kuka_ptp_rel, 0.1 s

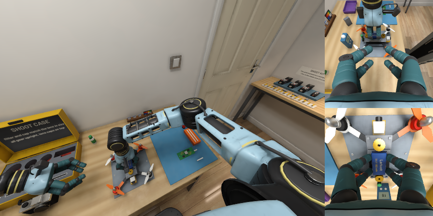R joints 78 11 -102 90 78 -75 -7, 410 25 876, 0 0 -100, 2 100 0, 28, tips 19 -22 131, 19 22 131, -19 22 131, -19 -22 131. L joints 56 81 -74 113 131 -56 8, 393 193 991, -1 -79 -62, -100 2 0, 26, tips 19 21 131, 19 -21 131, -19 -21 131, -19 21 131. Torso joints 753. Base. Camera 130 -34 1460, 67 -32 -67, -42 -91 0

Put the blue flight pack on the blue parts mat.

R: PTP_REL {A1 0.16, A2 0.05, A3 0.14, A4 0.14, A5 0.13, A6 -0.18, A7 0.03}
R: GRIP(12.3)
